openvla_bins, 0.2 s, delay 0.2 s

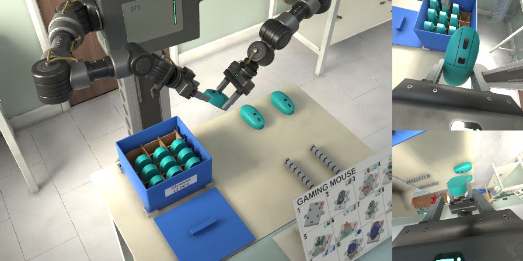R 15 -130 1448, 64 25 72, -44 -65 62, 68. L 86 -106 1527, -62 72 31, -44 -65 61, 60. Base. Camera 2078, -2 -68 -73

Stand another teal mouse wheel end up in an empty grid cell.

136 131 137 128 128 128 157 128 128 128 128 128 128 115 128 128 128
